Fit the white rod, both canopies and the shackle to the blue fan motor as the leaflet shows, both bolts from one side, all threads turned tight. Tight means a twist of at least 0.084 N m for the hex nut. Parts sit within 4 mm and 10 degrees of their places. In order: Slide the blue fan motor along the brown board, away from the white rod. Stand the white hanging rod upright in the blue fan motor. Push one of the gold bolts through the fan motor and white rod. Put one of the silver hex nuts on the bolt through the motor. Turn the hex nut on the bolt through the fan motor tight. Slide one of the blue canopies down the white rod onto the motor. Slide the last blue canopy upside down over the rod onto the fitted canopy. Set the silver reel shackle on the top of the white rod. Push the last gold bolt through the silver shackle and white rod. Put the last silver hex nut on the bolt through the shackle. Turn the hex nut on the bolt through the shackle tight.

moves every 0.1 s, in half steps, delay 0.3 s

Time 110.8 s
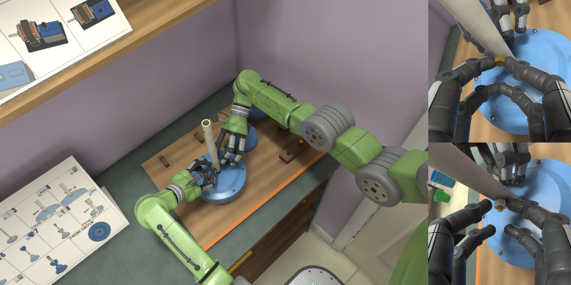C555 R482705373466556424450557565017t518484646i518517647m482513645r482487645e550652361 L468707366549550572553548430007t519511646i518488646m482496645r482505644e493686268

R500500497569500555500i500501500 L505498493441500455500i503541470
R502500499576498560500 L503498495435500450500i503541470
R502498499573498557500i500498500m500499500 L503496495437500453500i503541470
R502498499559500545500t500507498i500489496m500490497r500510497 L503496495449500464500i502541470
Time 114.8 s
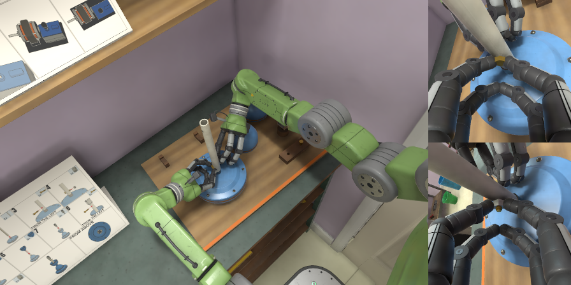C555 R483705374468553422453563562011t518486645i518513648m482506646r482493646e549652363 L468707366551551569555543428006t519511646i518489646m482496645r482505644e492684269

Rt500501500m500501500r500499500 Li503541471
R500502497504500505500t500499501i500504500m500506501r500494501 L500498500497500500500i503541471
R500502497514500512500i500506499m500510501r500491501 L502500499491500495500i503541471
R502502499530500522500t500497501m500509501r500491501 L503500498480500485500i503541471
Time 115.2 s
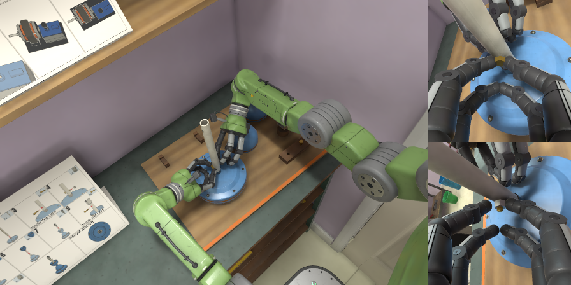C555 R483705373468553421453563562015t518484645i518514647m482508645r482491645e549652364 L468707366551551569555543428006t519511646i518489646m482496645r482505644e492684269

R502500499547500537500i500503500m500506501r500494501 L502500496467498475500i503541471
R502498496561500549500i500501501m500503501 L503498495458498467500i503541471
R502498496569500555500 L503498495452500462500i503541471
R500500497573498557500i500499500 L502498496449500461500i503541471
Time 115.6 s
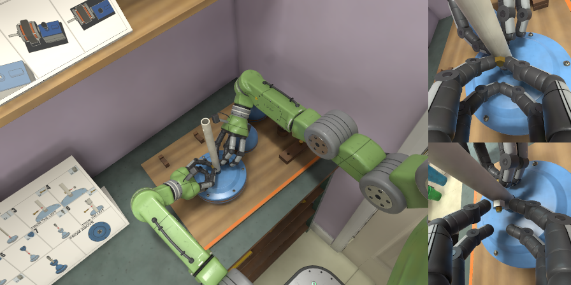C555 R482706374461561431446546571021t518482646i518520646m482517646r482483646e553656358 L469707366555554564558530424006t519511646i518489646m482496645r482505644e490682271

R500500500571498554500t501499501m500501500 L502498496452500464500i503541471
R500500500560500547500i500498500m500499500r500501500 L502496496458500469500i503541471
R502500499543500535500t500506498i500489497m500489497r500510497 L502498496470500478500i503541471
R502500499526500523500t500504500i500496500m500496500r500503500 L503498498480500488500i503541471
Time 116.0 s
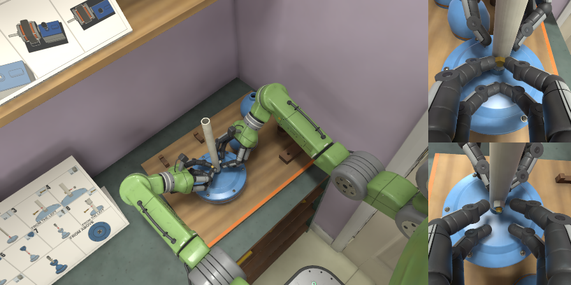C555 R481706375434567466440481578023t518481646i518520647m482519647r482481646e568674339 L470707365571555544560485422006t518511646i518489646m482496645r482505644e481672281

R502500499511500511500t500504500i500496500m500496500r500503500 L503498498491500495500i503541471
Rt500498500i500498501m500498501r500502501 Li503541471
Rt500497500i500496501m500496501r500503501 Li503541471
Ri500496500m500496500r500504500 Li503541471
